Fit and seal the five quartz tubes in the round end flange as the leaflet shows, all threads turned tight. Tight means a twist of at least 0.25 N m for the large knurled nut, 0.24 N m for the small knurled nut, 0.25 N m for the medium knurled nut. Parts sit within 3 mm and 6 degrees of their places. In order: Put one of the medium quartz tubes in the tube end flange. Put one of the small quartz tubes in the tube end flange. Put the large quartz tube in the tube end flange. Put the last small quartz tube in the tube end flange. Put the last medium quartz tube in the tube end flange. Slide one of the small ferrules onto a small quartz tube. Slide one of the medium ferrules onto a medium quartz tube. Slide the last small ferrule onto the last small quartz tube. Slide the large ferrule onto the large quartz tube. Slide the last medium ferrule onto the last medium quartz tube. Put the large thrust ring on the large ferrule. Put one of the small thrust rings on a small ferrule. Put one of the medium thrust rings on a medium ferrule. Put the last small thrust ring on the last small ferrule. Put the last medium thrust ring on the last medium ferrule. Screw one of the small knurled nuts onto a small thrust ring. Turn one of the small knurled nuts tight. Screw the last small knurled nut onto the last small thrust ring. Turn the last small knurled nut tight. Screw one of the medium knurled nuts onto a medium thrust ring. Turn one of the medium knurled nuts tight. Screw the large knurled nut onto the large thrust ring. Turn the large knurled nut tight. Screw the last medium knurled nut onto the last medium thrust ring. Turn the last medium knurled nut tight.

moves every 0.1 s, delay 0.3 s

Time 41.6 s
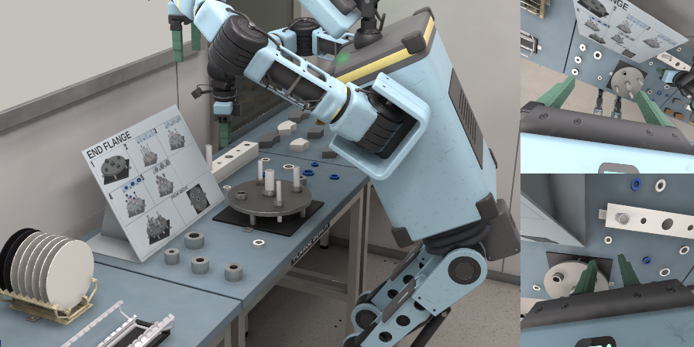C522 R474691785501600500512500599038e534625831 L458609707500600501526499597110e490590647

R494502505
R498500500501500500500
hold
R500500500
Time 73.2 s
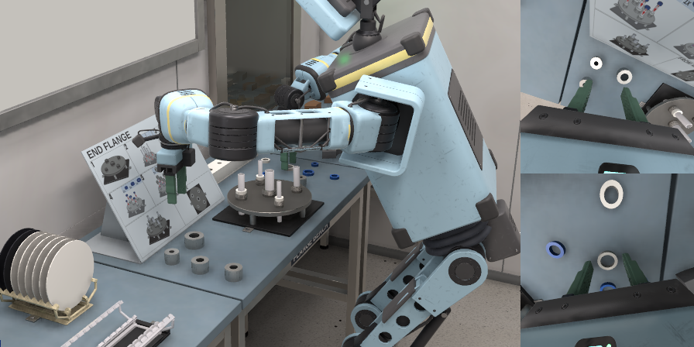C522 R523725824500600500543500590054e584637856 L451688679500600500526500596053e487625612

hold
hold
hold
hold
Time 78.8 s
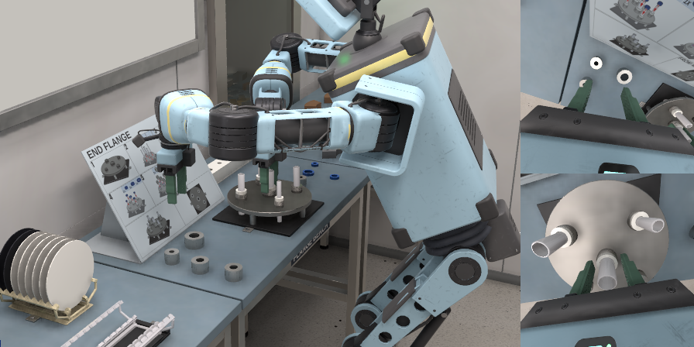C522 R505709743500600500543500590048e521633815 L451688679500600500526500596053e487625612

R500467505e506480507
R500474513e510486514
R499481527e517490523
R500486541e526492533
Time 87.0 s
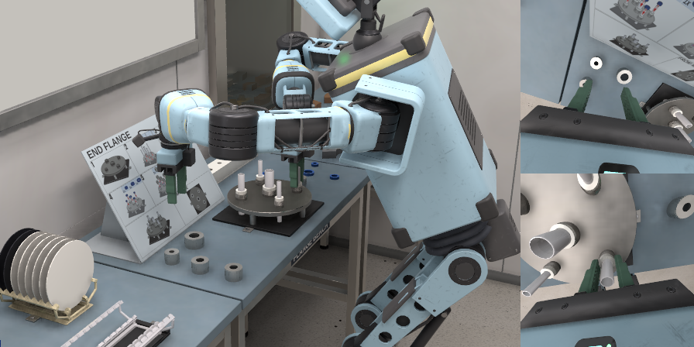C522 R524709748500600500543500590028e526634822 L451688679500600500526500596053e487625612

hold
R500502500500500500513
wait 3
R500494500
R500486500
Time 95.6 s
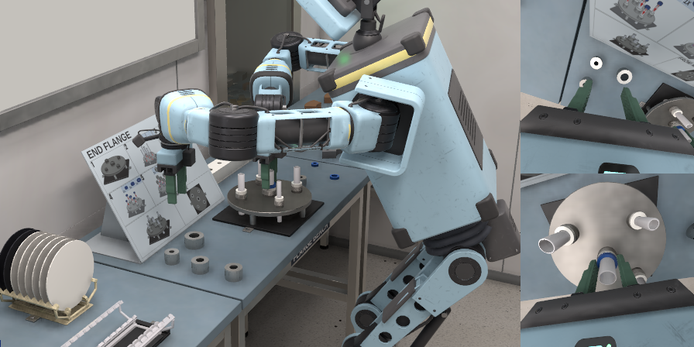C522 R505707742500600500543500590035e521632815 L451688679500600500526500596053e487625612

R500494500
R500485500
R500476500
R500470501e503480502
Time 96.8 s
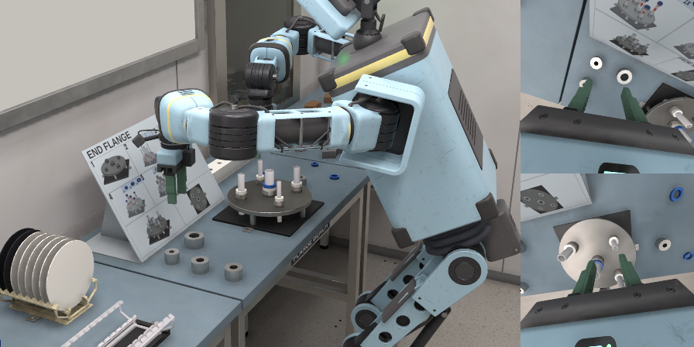C522 R499689759500600500543500590042e530623826 L451688679500600500526500596053e487625612

R468517543
R466519540500500501500
R464522537
R462522534
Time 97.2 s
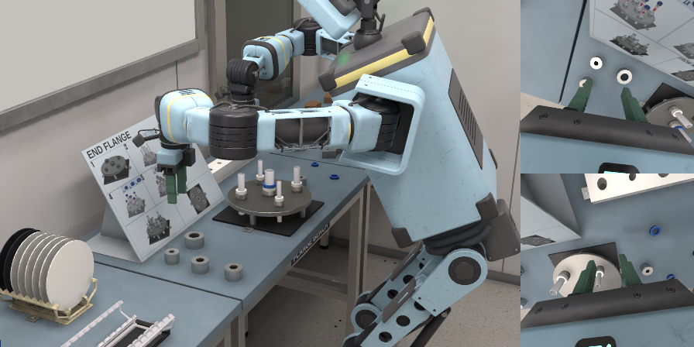C522 R487693780501600500543500590042e538626835 L451688679500600500526500596053e488625612

R460522532
R458521530
R457523528
R458525525
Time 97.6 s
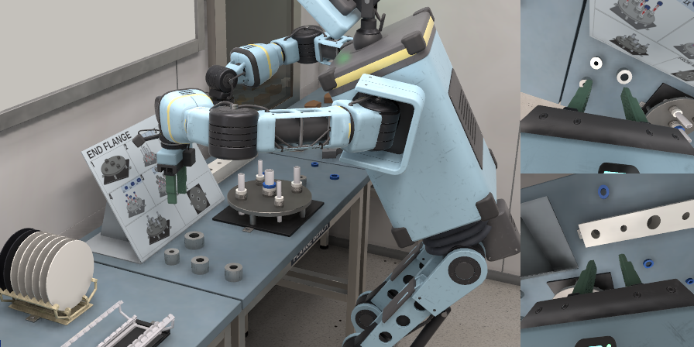C522 R472702796501600500543500590042e537631834 L451688679500600500526500596053e487625612

R467524518501500502500
R479522510
R489516504
hold
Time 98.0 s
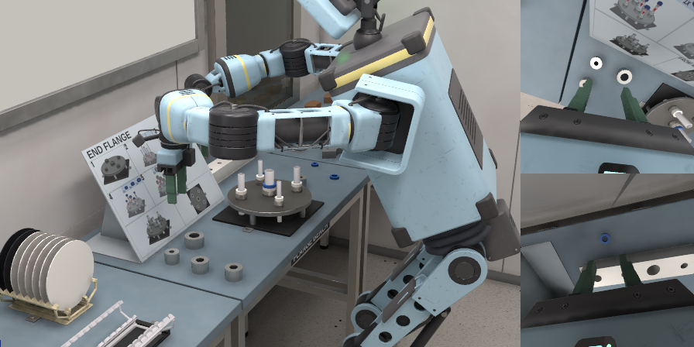C522 R455713809501600499543500590042e528639825 L451688679500600500526500596053e487625612

hold
R500500499500500500500
hold
hold
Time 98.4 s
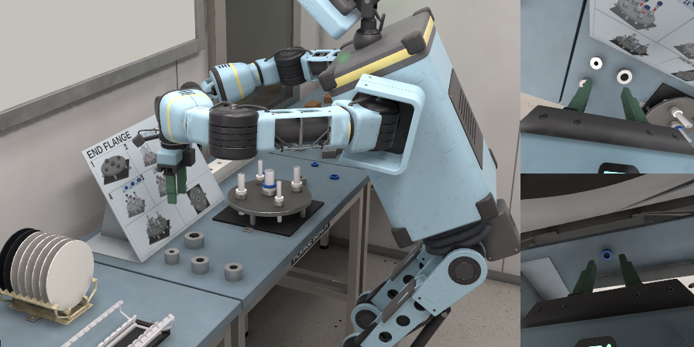C522 R451718811500600500543500590042e525644819 L451688679500600500526500596053e487625612

hold
R499508499
R499516500
R500520500
R500517500
R500511499
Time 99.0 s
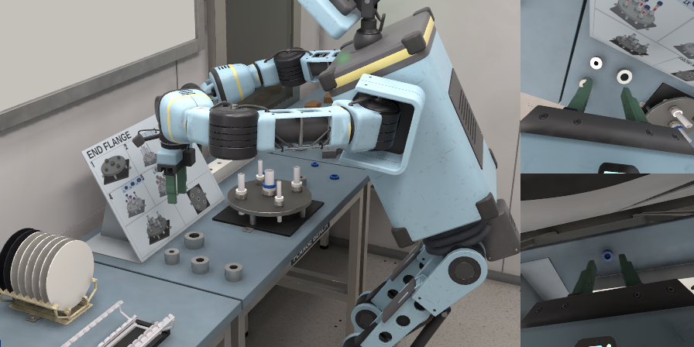C522 R451720810500600500543500590042e524645818 L451688679500600500526500596053e487625612

hold
hold
R500500500500500500476
hold
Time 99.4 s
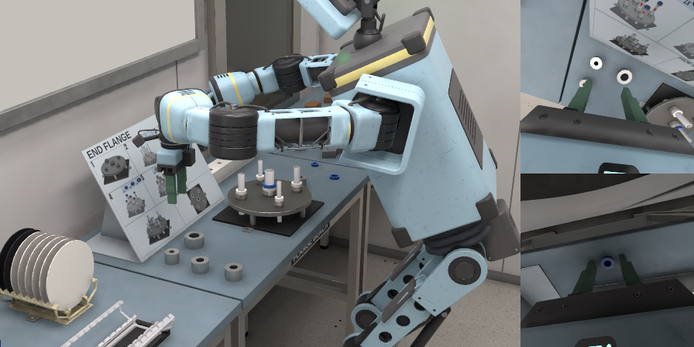C522 R451726810500600500543500590042e524649816 L451688679500600500526500596053e487625612

hold
hold
hold
hold
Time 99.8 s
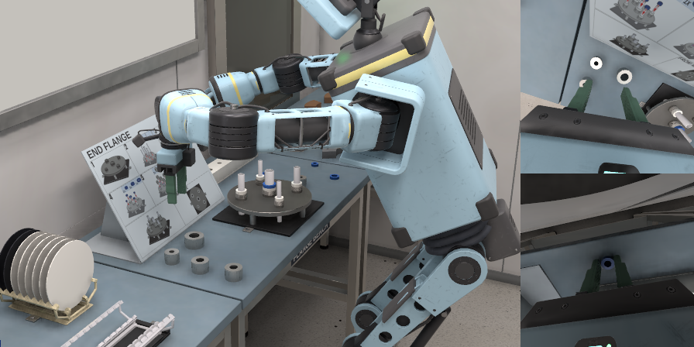C522 R450726810500600500543500590023e524649816 L451688679500600500526500596053e487625612

R501491500500500500494
R502481499
R506470494e506478515
R513464488
R521461481
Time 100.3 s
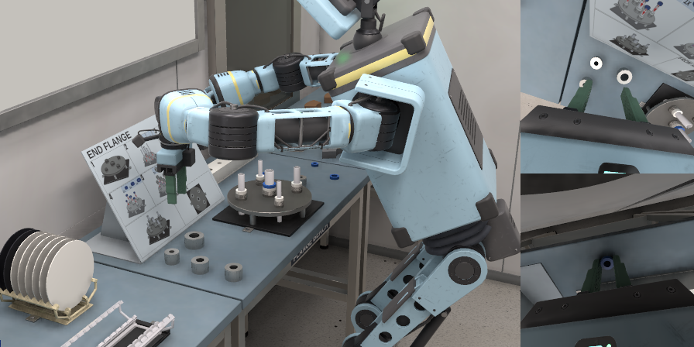C522 R451724810500600500543500590022e524648817 L451688679500600500526500596053e487625612

R526464476
R530469472
R531473470499500499500
R533477468
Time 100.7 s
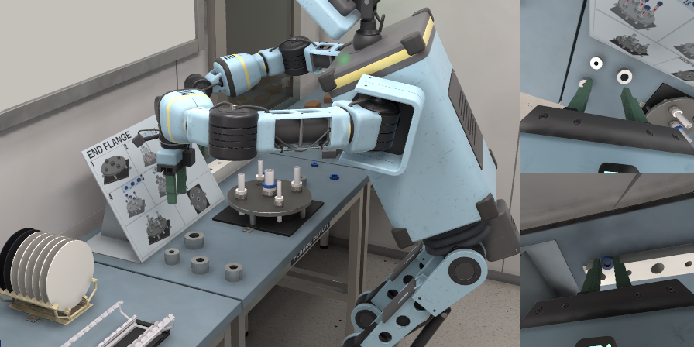C522 R457709804499600501543500590022e528638825 L451688679500600500526500596053e487625612

R535480467
R536484466500500499500e506487505
R536487465e503488502
R537492464e500492499
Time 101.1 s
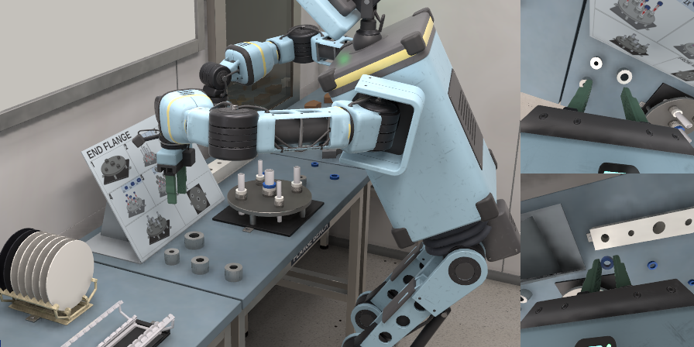C522 R470697790499600500543500590022e534630831 L451688679500600500526500596053e487625612

R537495464e498494497
R535498465
R532502468
R526505476
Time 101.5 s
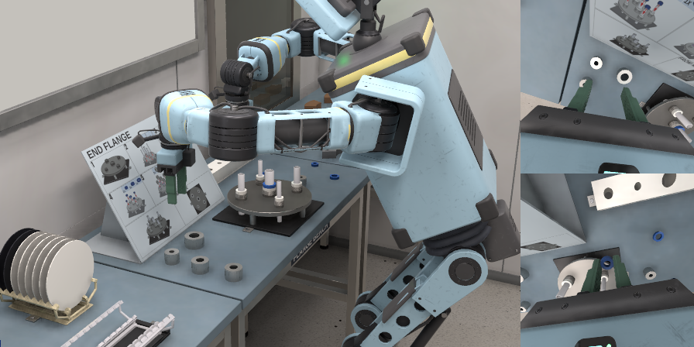C522 R486692775499600501543500590022e536625833 L451688679500600500526500596053e487625612

R516505484500500499500
R508504492
hold
hold
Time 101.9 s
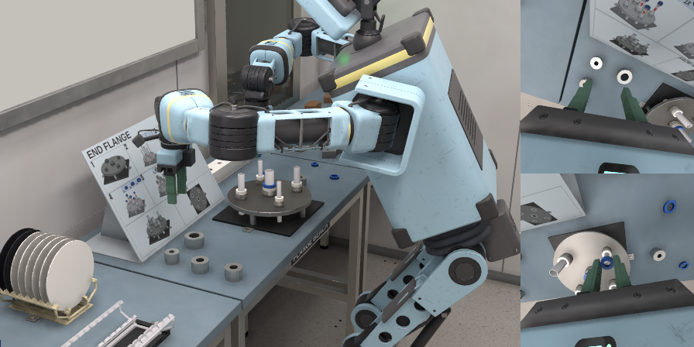C522 R498693763499600500543500590022e533625830 L451688679500600500526500596053e487625612

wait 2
R500501500
R500503500
R500505500
R500507500
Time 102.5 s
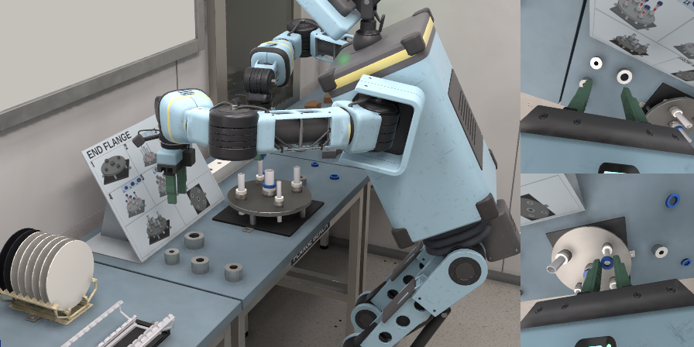C522 R499694762500600500543500590022e532625829 L451688679500600500526500596053e487625612

R500511500
R500514500
R500516500
R500518500
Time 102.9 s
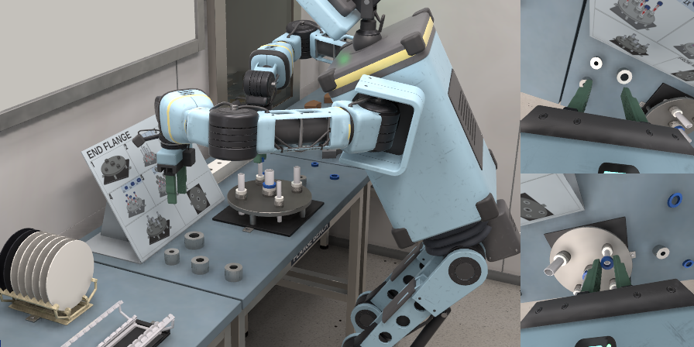C522 R500696762500600500543500590022e532626829 L451688679500600500526500596053e487625612

R500518500e498507498
R500515500e498505498
R500509500
hold
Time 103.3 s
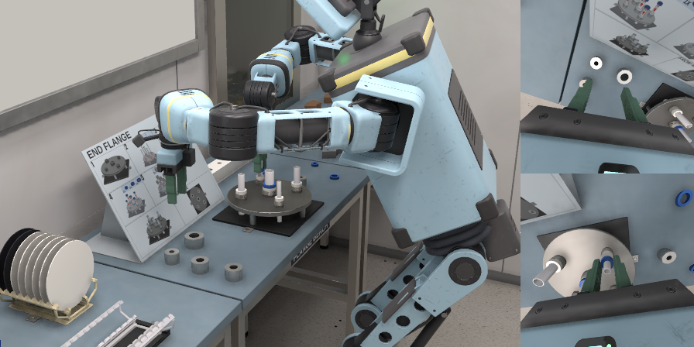C522 R500704762500600500543500590022e532631829 L451688679500600500526500596053e487625612

R500501500
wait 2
R500501500499500500513
hold
R500501500500500500500
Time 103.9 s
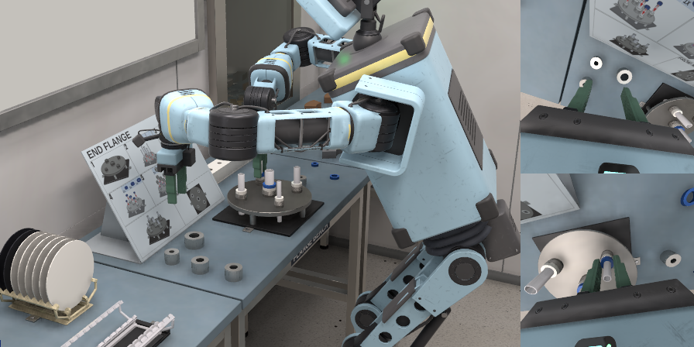C522 R500707762500600500543500590022e531632828 L451688679500600500526500596053e487625612

hold
R500494500
R500485501
R500473501
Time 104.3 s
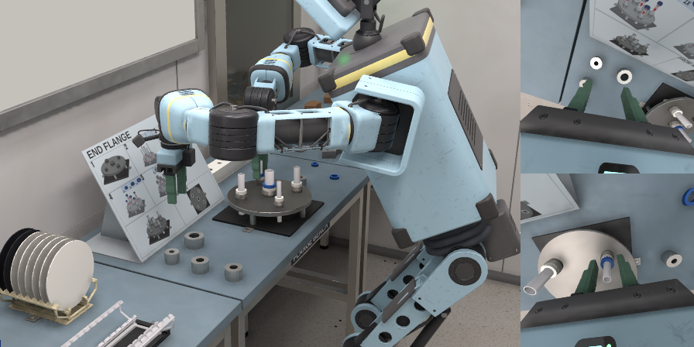C522 R500707761500600500543500590035e531632829 L451688679500600500526500596053e487625612

R500462501
R500464507500500500512
R502476517
R504492530e522495520
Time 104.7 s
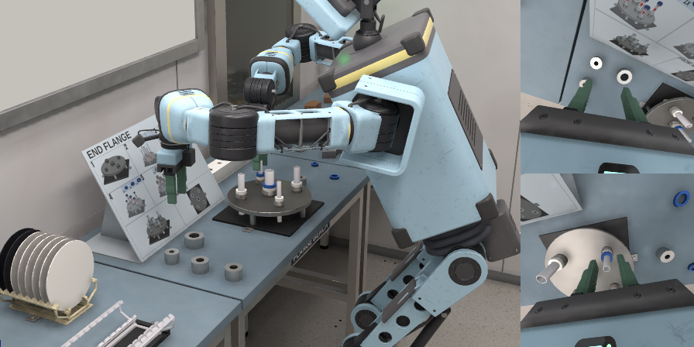C522 R500699762500600500543500590035e532629829 L451688679500600500526500596053e487625612

R504509541e529502526
R505520547
R505526547
R505529547
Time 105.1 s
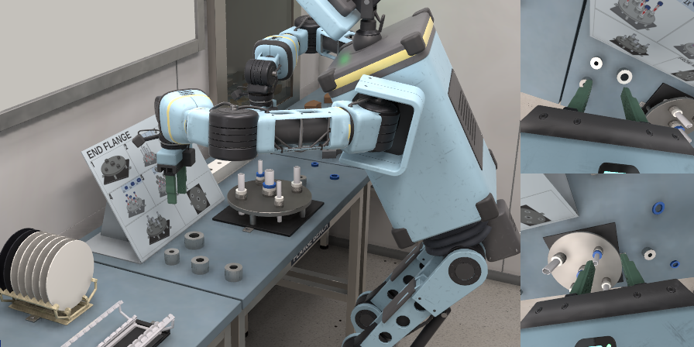C522 R501691771500600500543500590047e538624835 L451688679500600500526500596053e487625612

R504530546
R504530545e530511516
R504531542e525510512
R503529533e518510508
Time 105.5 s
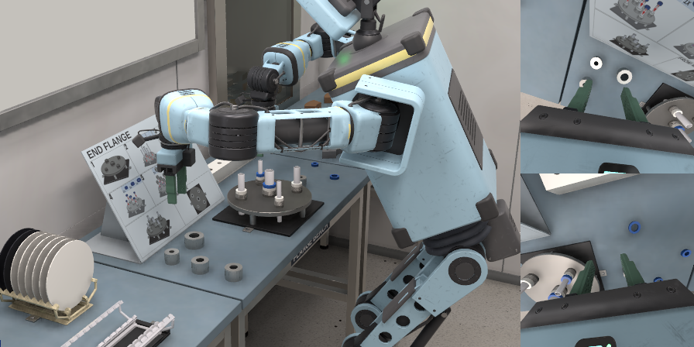C522 R503702792500600500543500590047e552630846 L451688679500600500526500596053e487625612

R503525521e510509504
R501515510500500501500
R500507503
hold
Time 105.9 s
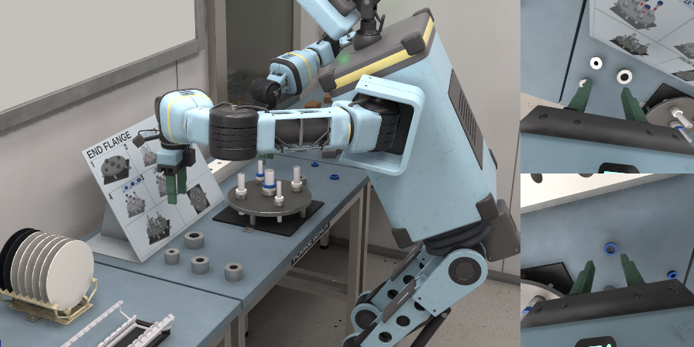C522 R505715808500600500543500590047e563635851 L451688679500600500526500596053e487625612

hold
hold
hold
R500507499
R499515499
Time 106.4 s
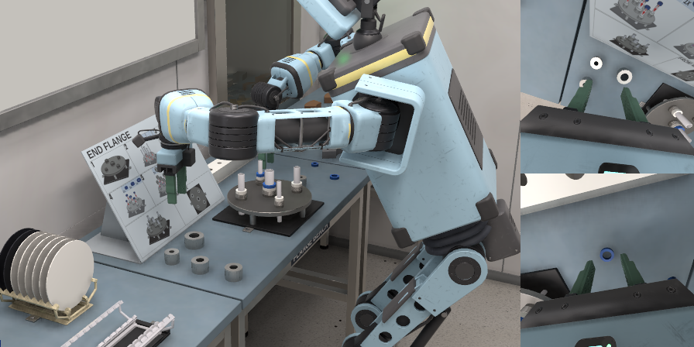C522 R505718810500600500543500590047e564636851 L451688679500600500526500596053e487625612

R499519500
R500518500
R500511500
hold
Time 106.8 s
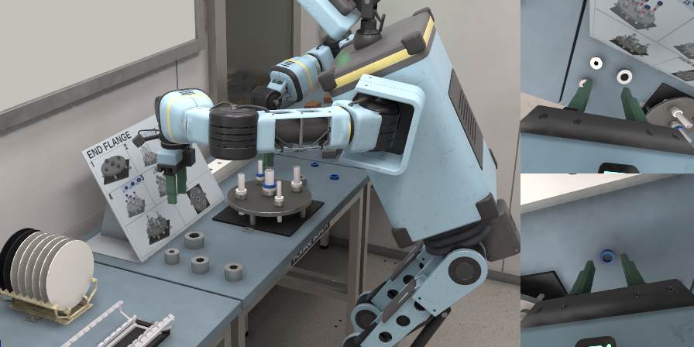C522 R505722809500600500543500590047e563638851 L451688679500600500526500596053e487625612

R500500500
R500500500500500500476
hold
hold
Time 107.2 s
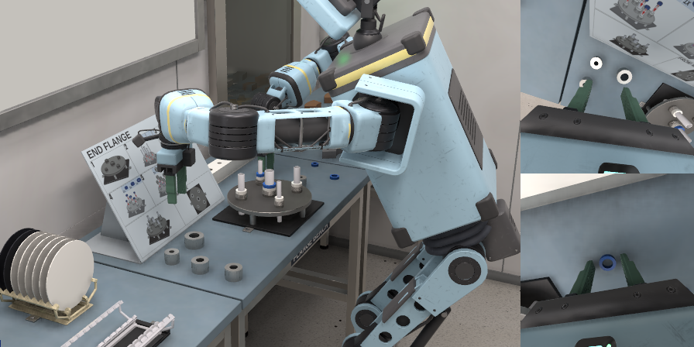C522 R505726809500600500543500590047e562640850 L451688679500600500526500596053e487625612

hold
hold
R500500500500500500494
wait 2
R501491498
R502482495
R506474483
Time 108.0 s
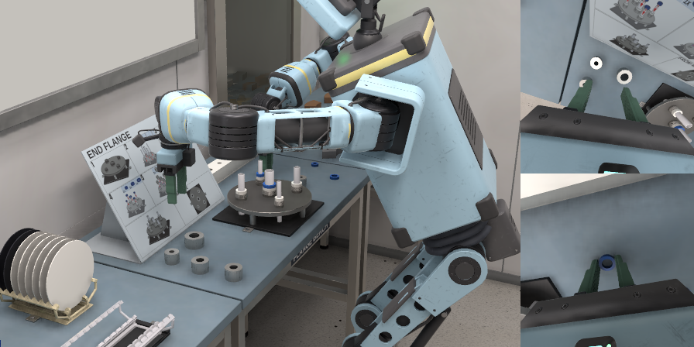C522 R505726809500600500543500590028e562640850 L451688679500600500526500596053e487625612

R510471471e494487498
R512470463
R513470460500500499500
R514471459
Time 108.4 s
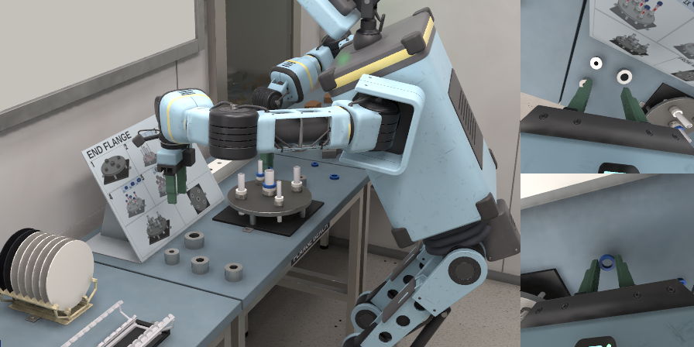C522 R506719806500600500543500590028e563638850 L451688679500600500526500596053e487625612

R515472457
R515474456e474487485
R515477456e470486480
R515480455500500499500
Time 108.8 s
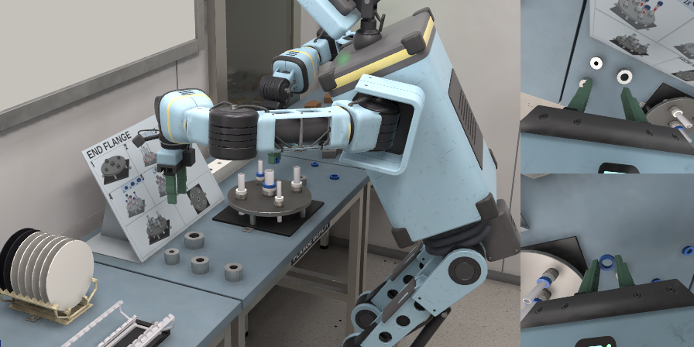C522 R511706789500600500543500590028e557632848 L451688679500600500526500596053e487625612

R515483453
R515489454
R515494456
R512499466e474497471
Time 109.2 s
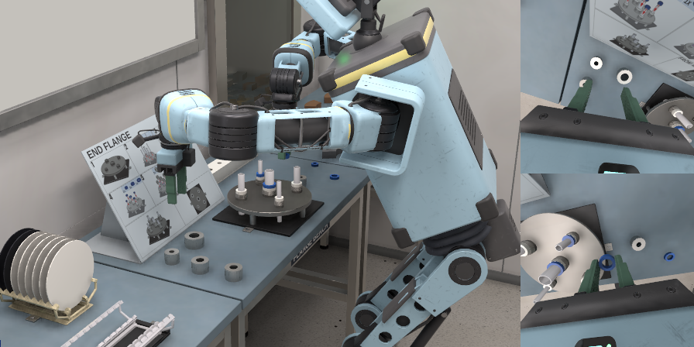C522 R517696770500600500543500590028e544627840 L451688679500600500526500596053e487625612

R508503478
R503503490
R501502497
hold
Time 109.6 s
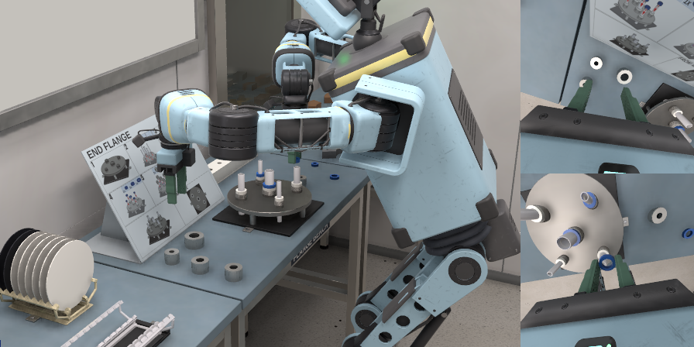C522 R523693751500600500543500590028e530625826 L451688679500600500526500596053e487625612

hold
hold
R500501500
R499503500
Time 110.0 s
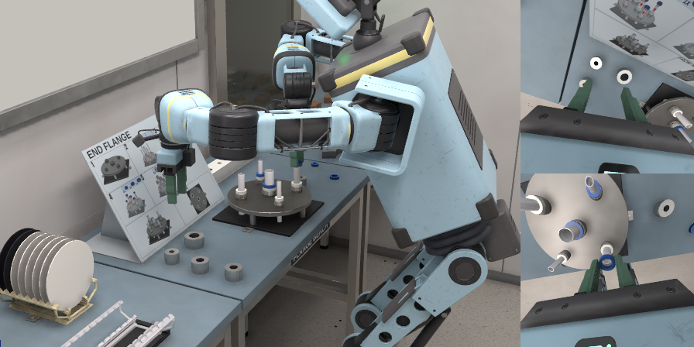C522 R524694748500600500543500590028e528625824 L451688679500600500526500596053e487625612

R499505500
R500507500
R501511500
R500514500
R500516500
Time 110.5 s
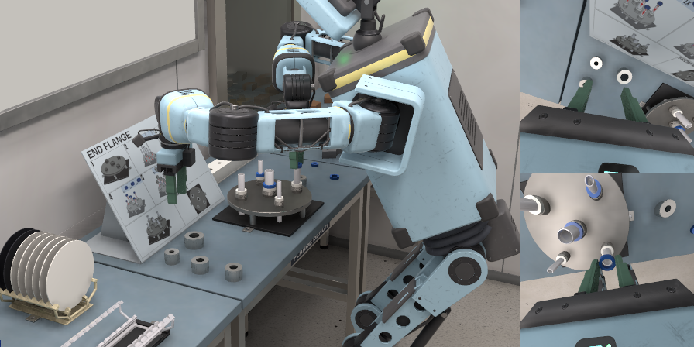C522 R524695748500600500543500590028e528626824 L451688679500600500526500596053e487625612

R500517500
R500517500
R501516500
R500509500
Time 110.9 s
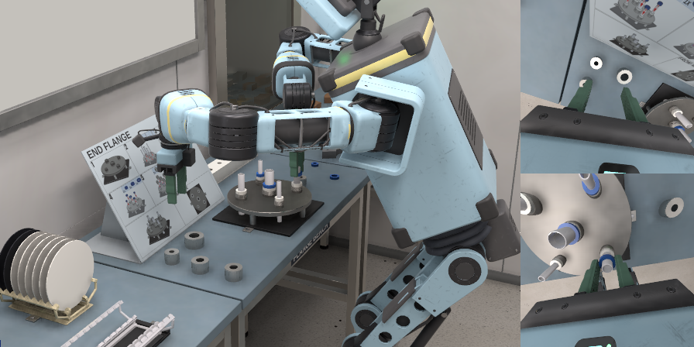C522 R524702748500600500543500590028e527630823 L451688679500600500526500596053e487625612

R500503500
hold
hold
hold
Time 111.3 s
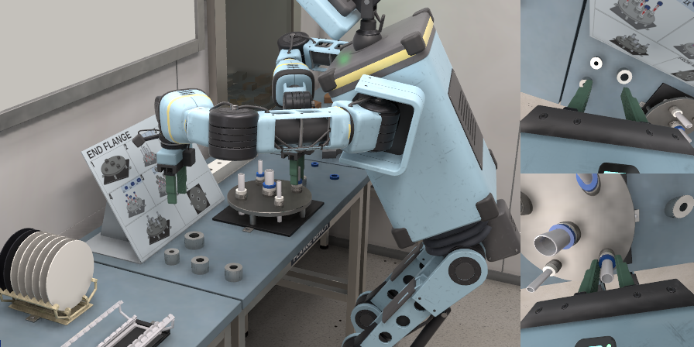C522 R524707748500600500543500590028e527634823 L451688679500600500526500596053e487625612

R500501500500500500513
hold
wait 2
R500495500
R500486500e500486499
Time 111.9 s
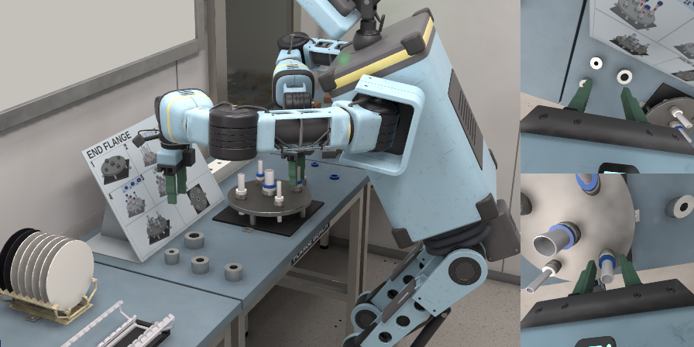C522 R524707748500600500543500590041e527634823 L451688679500600500526500596053e487625612

R500477501e502481502
R500470500
R496471506
R490477516
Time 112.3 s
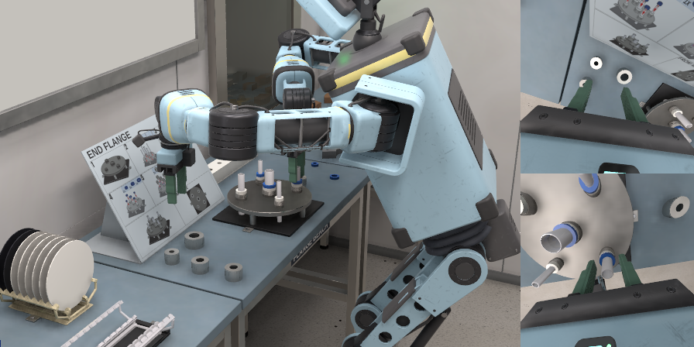C522 R524703748500600500543500590041e527632823 L451688679500600500526500596053e487625612

R489489529
R491500542
R496509549
R501514551e545507535
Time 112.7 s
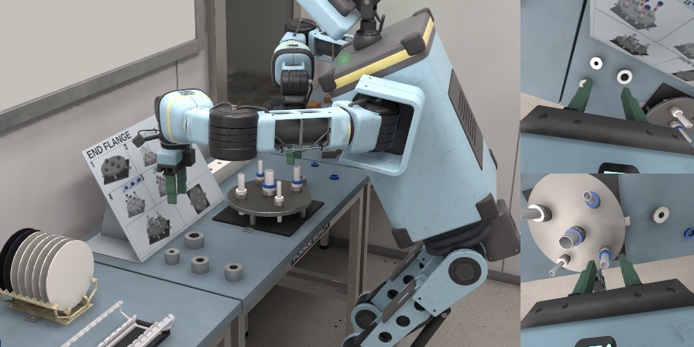C522 R522692753500600500543500590041e530625827 L451688679500600500526500596053e487625612

R506516549e548506533
R509517548
R511518549
R513517549500500501500
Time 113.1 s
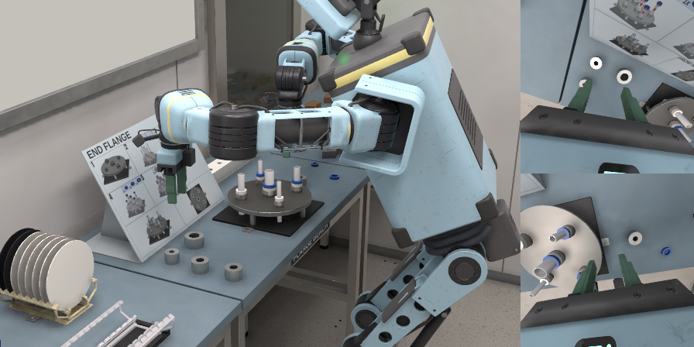C522 R521696774500600500543500590041e548627842 L451688679500600500526500596053e487625612

R515517548
R517517547
R519517547
R520515547
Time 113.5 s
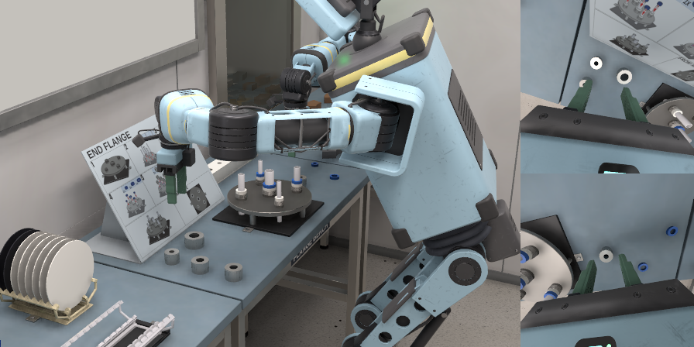C522 R527704796500600499543501590041e571632853 L451688679500600500526500596053e487625612

R521514545
R522515542
R520515535
R513514523501500501500
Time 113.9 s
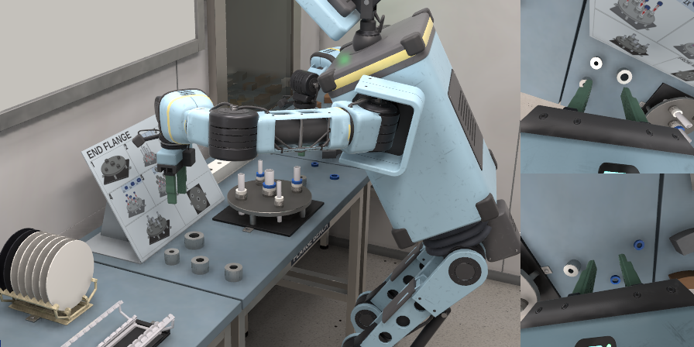C522 R535711816500600500543500590041e595636856 L451688679500600500526500596053e487625612

R507510512
R503505504
hold
R500500500
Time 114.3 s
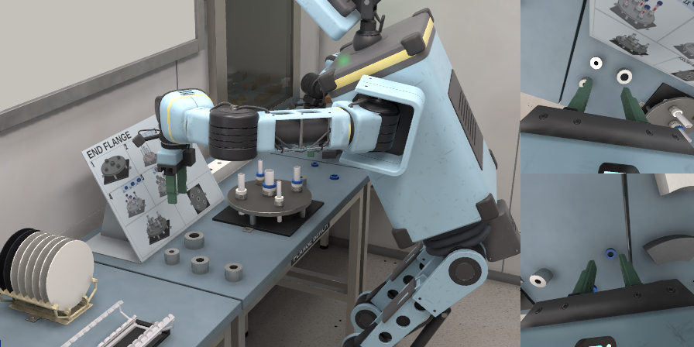C522 R543717829500600500543500590041e610637855 L451688679500600500526500596053e487625612

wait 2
R501508501
R502516503
R502519503
R501517501
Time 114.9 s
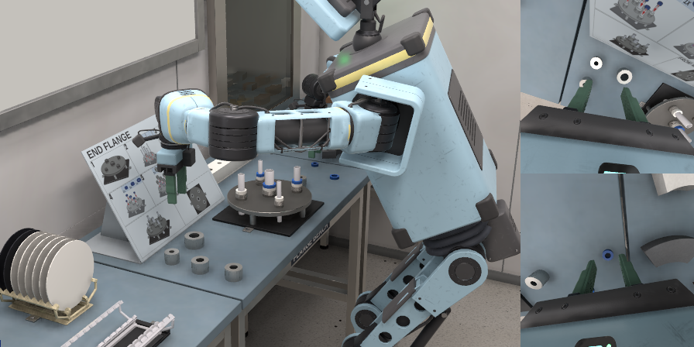C522 R544718830500600500543500590041e611637854 L451688679500600500526500596053e487625612

R500511500
hold
hold
R500500500500500500476
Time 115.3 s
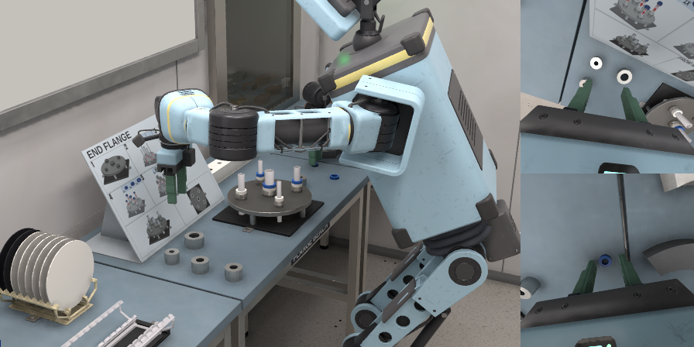C522 R544725831500600500543500590041e609638855 L451688679500600500526500596053e487625612

hold
hold
hold
hold
